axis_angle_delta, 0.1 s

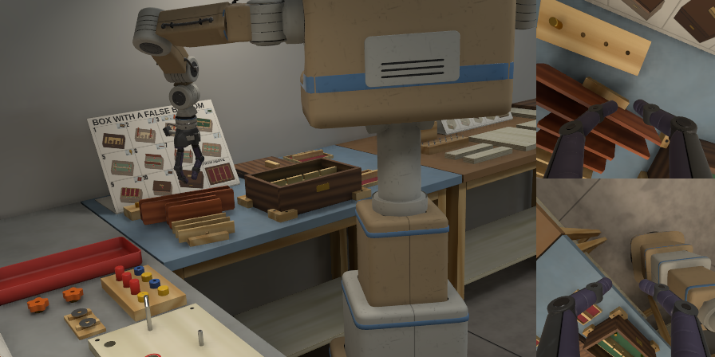R 291 -236 1073, 0 0 -100, -99 16 0, 34, tips 0 -25 146, 0 25 147. L 342 519 921, 9 5 -100, 80 -59 4, 19, tips 0 18 146, 0 -18 147. Base. Camera -1376 326 1381, 96 -2 -27, -4 -100 -7

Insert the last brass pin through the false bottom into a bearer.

right position: 0.0 0.0 0.0; gripper: 3.4; thumb: 0.0 -0.1 0.1; index: 0.0 0.1 0.0
left position: -0.4 5.5 -0.5; rotation: 0.69 -0.27 -0.67 3.7; gripper: 1.9; thumb: 0.0 -0.1 0.0; index: 0.0 0.0 0.0
base: 0.0 0.0 0.0
